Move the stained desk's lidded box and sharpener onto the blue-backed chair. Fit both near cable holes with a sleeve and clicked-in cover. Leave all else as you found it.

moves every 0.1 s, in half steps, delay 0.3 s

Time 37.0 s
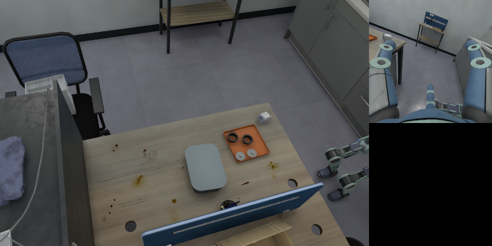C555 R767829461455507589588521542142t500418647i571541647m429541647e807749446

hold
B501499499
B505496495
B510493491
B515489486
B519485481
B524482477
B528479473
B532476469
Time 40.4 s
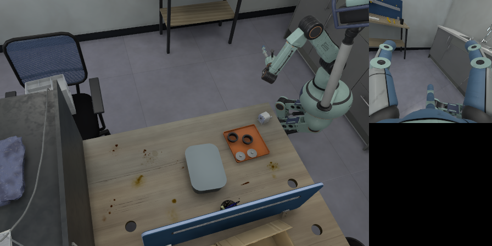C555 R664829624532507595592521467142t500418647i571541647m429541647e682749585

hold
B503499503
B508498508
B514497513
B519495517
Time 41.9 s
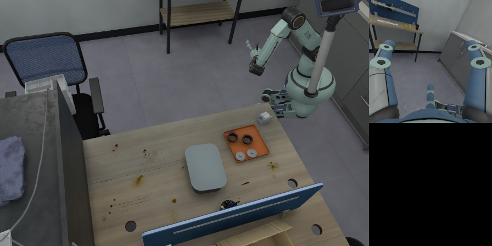C555 R634829640515507599596521484142t500418647i571541647m429541647e656749605

B563487558
B566487561
B567487562
B569486563
B570486565
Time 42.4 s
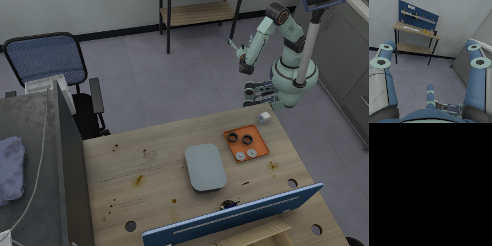C555 R604829640494507600598521505142t500418647i571541647m429541647e632749611

B571486566
B572485567
B573485567
B573486567
B571486566
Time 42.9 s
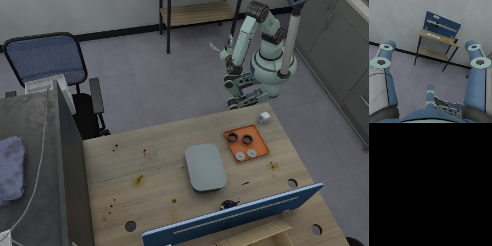C555 R569829632470507595594521528142t500418647i571541647m429541647e604749611

B570486565
B569486564
B567486562
B566487560
B563487558
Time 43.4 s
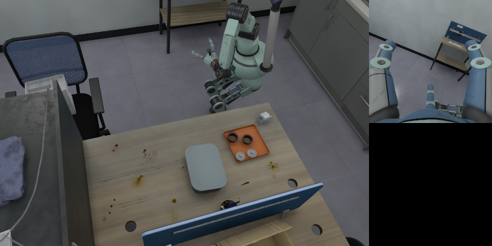C555 R540829618449507585585521549142t500418647i571541647m429541647e582749606

B561487556
B558488554
B554488551
B550489547
B546490543
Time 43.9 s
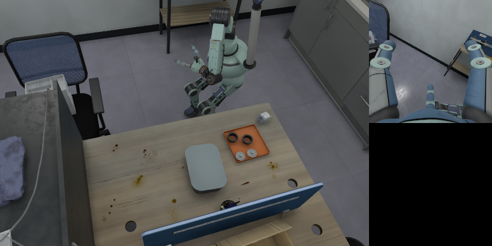C555 R513829595429507570570521568142t500418647i571541647m429541647e554749592

B542491539
B538491535
B533492531
B529493527
B524494522
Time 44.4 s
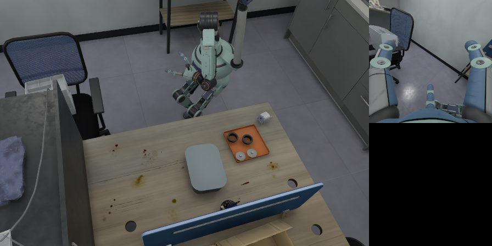C555 R499829577419507558559521578142t500418647i571541647m429541647e542749583

B519495517
B513497513
B509498508
B504499503
hold
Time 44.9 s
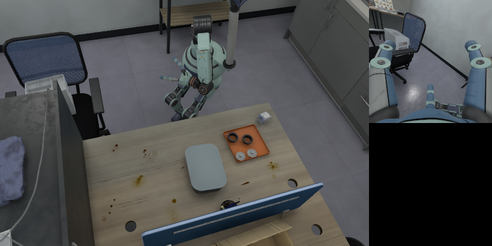C555 R492829565414507550550521584142t500418647i571541647m429541647e534749574

hold
hold
hold
hold
B505498503
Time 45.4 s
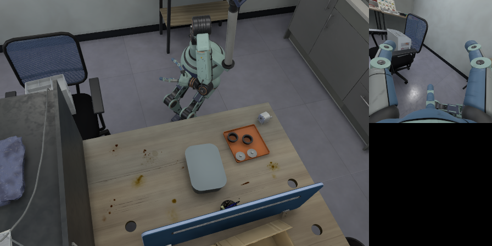C555 R491829564413507549550521584142t500418647i571541647m429541647e533749574

B514494508
B526490514
B537486519
B545482524
B552480528
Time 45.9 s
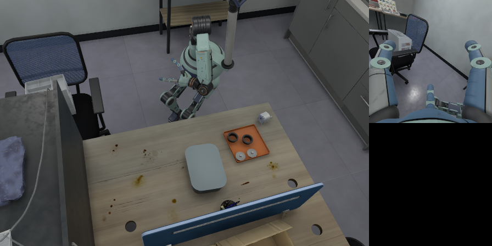C555 R489829562412507548548521585142t500418647i571541647m429541647e529749571

B557479531
B560477533
B560477533
B559478532
B555479530
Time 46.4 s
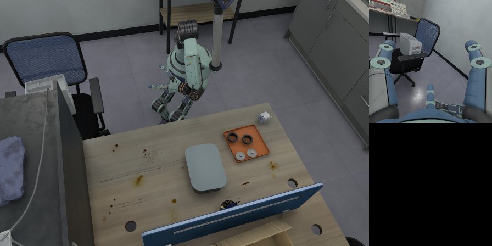C555 R470829544408507539539521590142t500418647i571541647m429541647e508749557

B549481527
B541484523
B532488518
B522492512
B511496506
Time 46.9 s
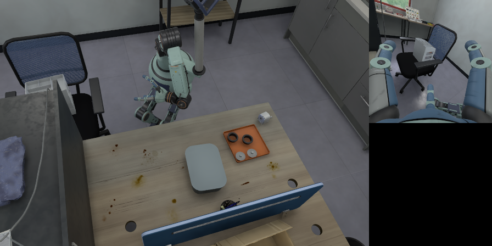C555 R452829522404507528529521593142t500418647i571541647m429541647e490749540

hold
hold
hold
hold
hold
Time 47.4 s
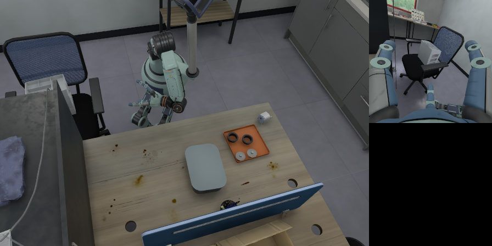C555 R448829516403507525526521594142t500418647i571541647m429541647e486749536

hold
hold
R503500495496500499500
R509500491488500499500
R514498483478502499500
R521498478470502498500
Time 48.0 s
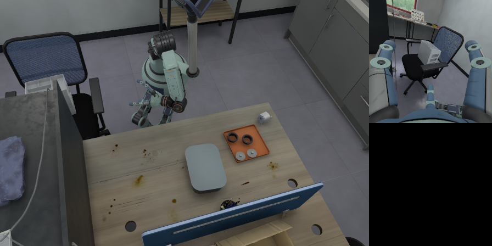C555 R448829516403507525526521594142t500418647i571541647m429541647e486749537

R524498473465502497500
R527496472465502497500
R530498472463502496500
R530498475463504496500
R532500476465504495500
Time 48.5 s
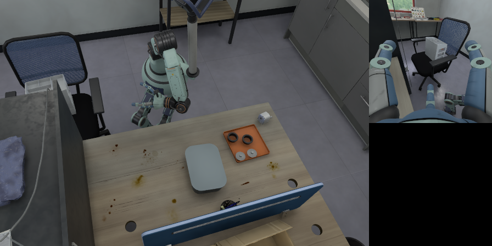C555 R454829509404516523528547584142t500418647i571541647m429541647e488748538

R533502477463504493500
R534502480463504493500
R536504481465504495500
R537506482463506493500
R539506483463506493500
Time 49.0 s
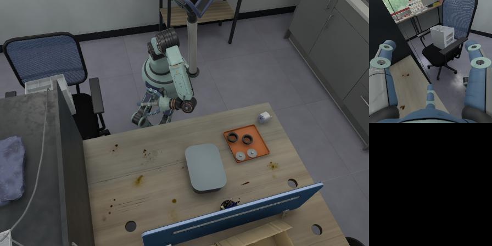C555 R463829502406528519534571562142t500418647i571541647m429541647e490747540

R539506483464504492500
R538508485464504492500
R536508484464504492500
R536506484465504490500
R534504483465504490500
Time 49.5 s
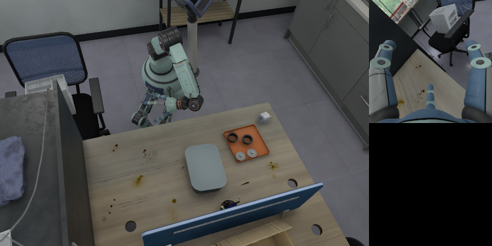C555 R474831498409540511541585532142t500418647i571541647m429541647e494747541

R533504482464504489500
R531502478465504487500
R531500478465504487500
R530498475465504487500
R529496474466504486500
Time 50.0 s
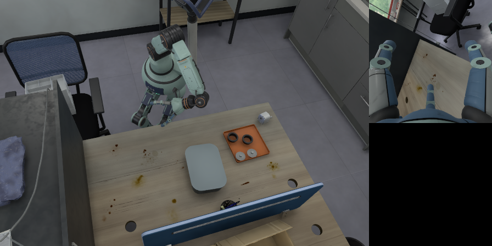C555 R482833493413550501550587504142t500418647i571541647m429541647e495745543

R529494474466504486500
R527494472466504486500
R525492471467502484500
R526490470468502482500
R528490471468504480500
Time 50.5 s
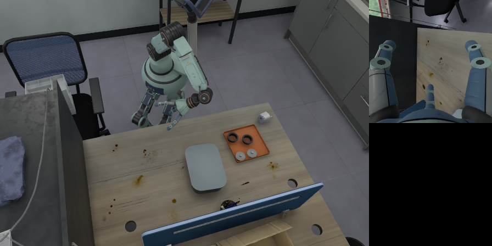C555 R491832485420558486560576474142t500418647i571541647m429541647e496743546

R528490471469504478500
R525492471472504478500
R525492471473506476500
R527492472475506473500
R529494474476506471500
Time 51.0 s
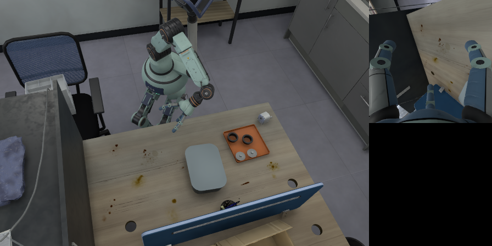C555 R499830476432566469571550450142t500418647i571541647m429541647e495740550

R529498476479506471500
R531502478482506467500
R531506480484506467500
R532508486487508466500
R533512489491508464500
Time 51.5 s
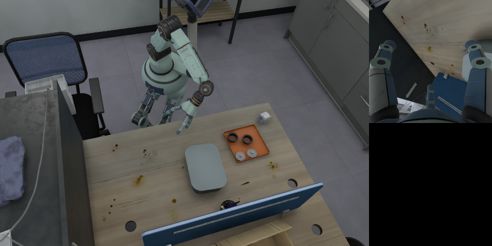C555 R508829468449575458577518438142t500418647i571541647m429541647e492738552

R534516490494508464500
R533516492495510465500
R533516494495510465500
R534518497497510463500
R534518497499510463500
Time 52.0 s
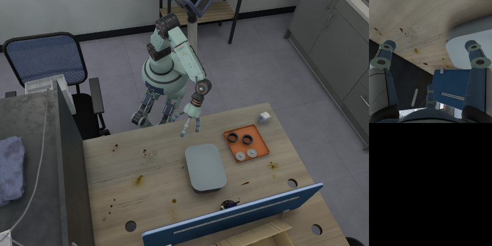C555 R517832465469584455573490432142t500418647i571541647m429541647e490737553

R534516497501510464500
R532516496501512464500
R532514496500512466500
R531512495500514466500
R527508492500514466500
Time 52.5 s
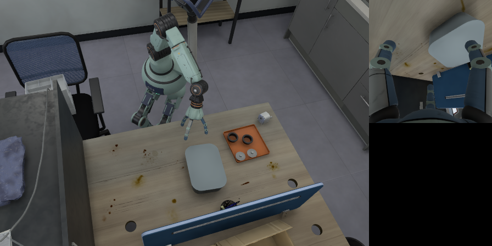C555 R527837464494589455558467425142t500418647i571541647m429541647e488737553

R523504492499512470500
R515502493498510479500
R511502495498506486500
R506500499500502493500
hold
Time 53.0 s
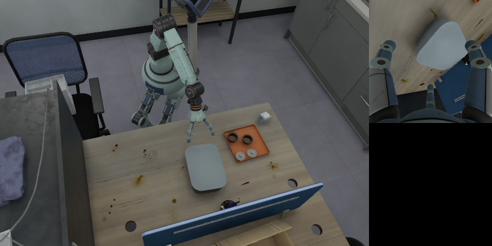C555 R535839462515587454534451420142t500418647i571541647m429541647e486737552

R500500500
hold
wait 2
R503516490498502499500
R507534480
R510552468497500498500
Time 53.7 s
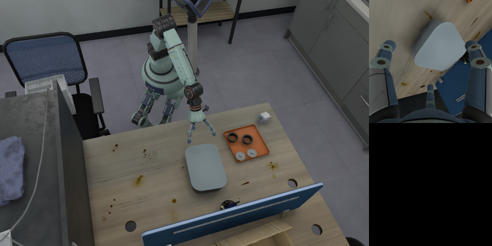C555 R536839462518587454532450419142t500418647i571541647m429541647e486737552

R515566459494500498500
R514574456494500498500
R513574458
R510562468497500498500
R504548481
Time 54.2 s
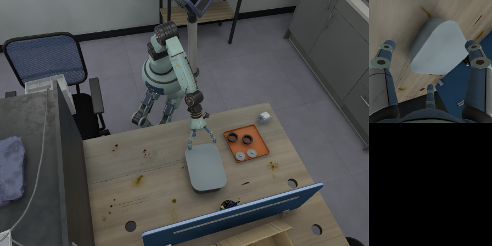C555 R538850455519585451530448420142t500418647i571541647m429541647e490744544

R481530499497498500500
R458518514497496500500
R436514528501494498500
R421510535503494500500i497496502m499496501
R422510538502496501500i497494502m499494501
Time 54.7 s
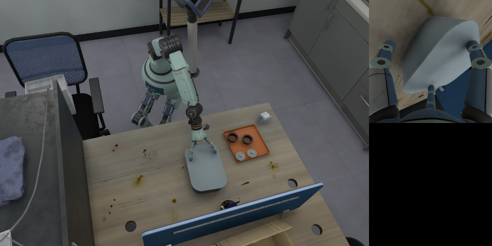C555 R539864448520584449531445422142t500418647i572543646m430544646e493753535

R431510535502496501500i496494503m499493501
R442510530504498501500i496493503m498492501
R461510524504500501500i495493503m498491501
R473510518i495492503m498490502
R477510515502500501500i495492503m498489502
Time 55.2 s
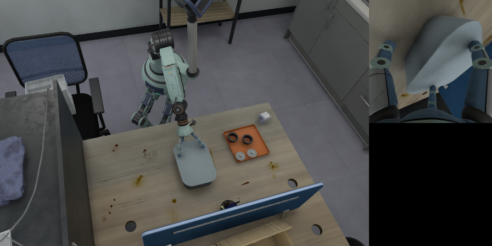C555 R520865456524583450535444425142t500418647i573544645m431548646e482746539

R477512515i495492503m498488502
R478512514502500501500i495492503m498488502
R478512514i495492503m498487502
R478514517503500502500i495492503m498486502
R476514517i495492503m498486501
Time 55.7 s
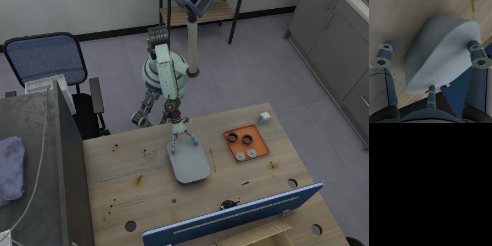C555 R514865459525583450536444425142t500418647i572543646m430546646e479745541

R458514524504498501500i495491503m498486501
R431514535504496501500m498486501
R417514541504496501500
R414514545504496501500m499487502
R416514543504496501500i496491503
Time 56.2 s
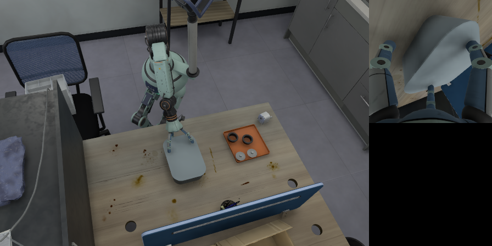C555 R507864462526583450538444427142t500418647i571542646m429543646e475743543

R416514543504496501500m500487502
R414516542504496501500
R414514542506494502500m501487502
R415514540506494502500
R415514540506496502500
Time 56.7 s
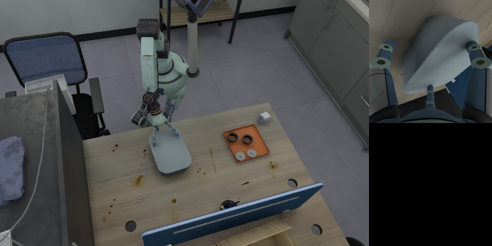C555 R485864472529582451543443429142t500418647i570541647m428541646e465739549

R415514540506496502500
R415514540506496502500i496490503m501486502
R413514539504496501500
R413514539503496500500
R413516539501498498500i496489503m502485502
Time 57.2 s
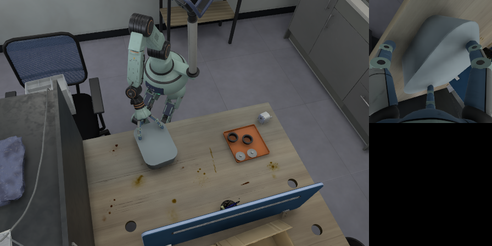C555 R463864483532582453547443433142t500418647i571542646m428542646e456738553

R415516540498500496500
R423512536496502495500m502485503
R435506530495502494500i496488503
R456494520495504494500
R478482514495506494500
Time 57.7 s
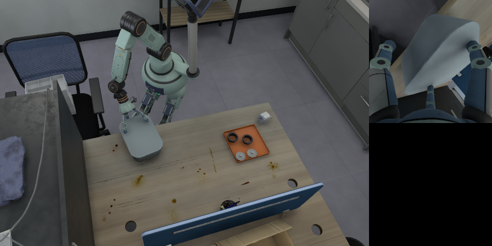C555 R441865493537580452549439437142t500418647i571542646m428542646e445740556

R491482513492506494500
R492488514492508494500i500504499m500494500
R493496510495506497500i503509498m499508499
R497500505497504498500i503509498m498511498
R499500502m499511498
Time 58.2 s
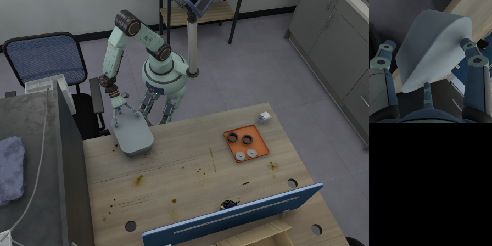C555 R431862499540572444542431441139t500418647i568531649m430528649e439740560

Rm500507499
hold
hold
R500506500495500497500
R497510500489502492500
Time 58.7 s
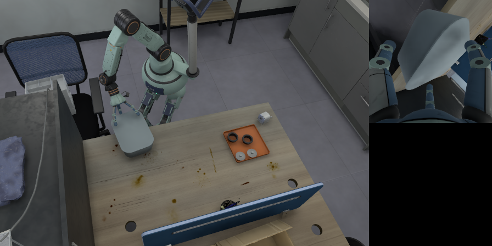C555 R430861500540570441539429441142t500418647i570541647m429540647e438740560

R494516498480504486500
R494522498474506484500
R493522500471506482500
R497520500469506481500
R500516500470506484500
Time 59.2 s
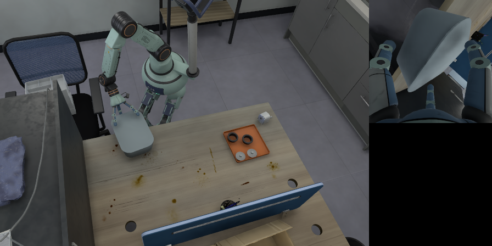C555 R430864499543560433532420449142t500418647i570541647m429541647e430747557

R503512500470508484500
R504510498468506482500
R505510496468506482500
R503510495470506484500
R505508496472504485500
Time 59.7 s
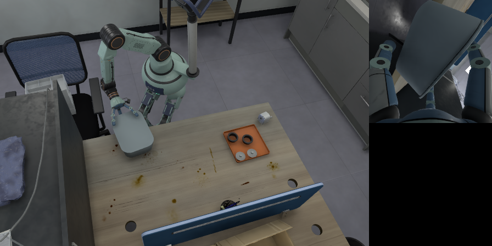C555 R430867499546531417515405473142t500418647i570541647m429541647e415764551

R505506496476502488500
R502506497483502490500
Rm500499500
hold
Ri500498500m500497500
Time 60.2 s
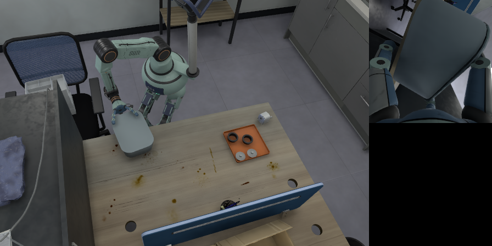C555 R431868497546505411502400496142t500418647i570542647m429542647e408779547

Rm500496500
Rt500503500i499498500m501497500
Rt500508502i491493503m509492503
Rt500528507i482488505m518487505
Rt500528506i482487505m517486505
Rt500526503i483486503m516484503
Rt500528501i483486502m515482502
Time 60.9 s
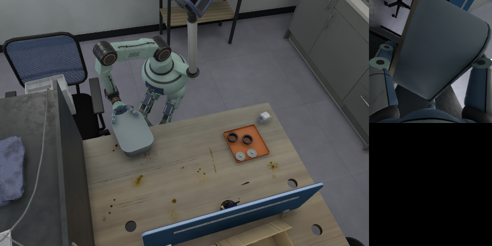C555 R431868497546500411500400500141t500422647i568541647m433541647e407782546

Rt500528501i484484502m514482502
Rt500528500i485483501
Rt500529500i486481501
hold
hold
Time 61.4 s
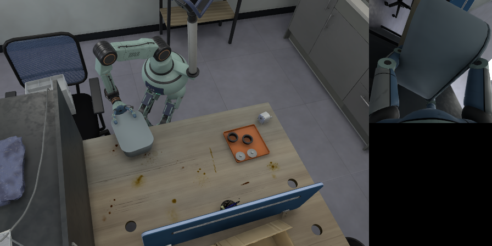C555 R431868497546501411501400499113t500439652i555535649m443537649e407781547

R500492503498500499500
R499482504
R496466509497502498500
R494454513495502497500
R496456509
R498470506
R498484503
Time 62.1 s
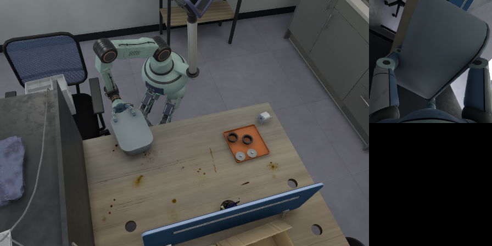C555 R430864499545501411500400499112t500437652i554533649m444535649e407778548

R499494502494500498500
R500498500
hold
hold
R491496513497502498500
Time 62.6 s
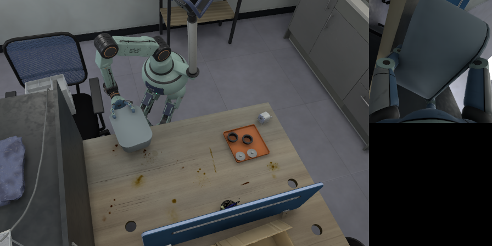C555 R430859500545500411500400500112t500437652i554533649m444535649e409772551

R479494529497508498500
R465488553497516498500
R452484574497522498500
R444482586494526498500
R442482589492528497500
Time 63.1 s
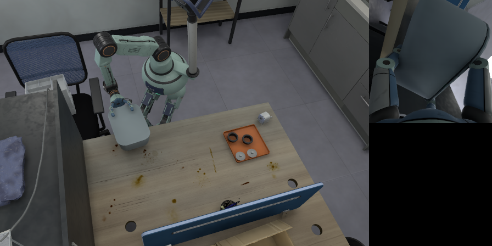C555 R425858506539500408500400500112t500437652i554533649m444535649e406771556

R442486589491530499500
R440488588491534499500
R438492581491536499500
R435496574490536500500
R433504563493538500500
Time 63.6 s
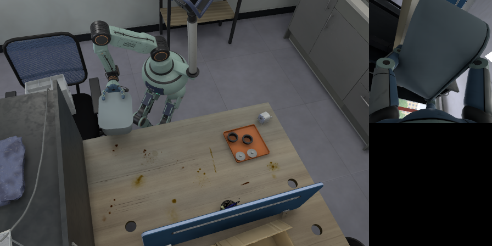C555 R410854528515498401501400502112t500437652i554533649m444535649e398770573

R430510553494540501500
R432514540496538499500
R429520528497538498500
R428526512500538497500
R428528498501538496500
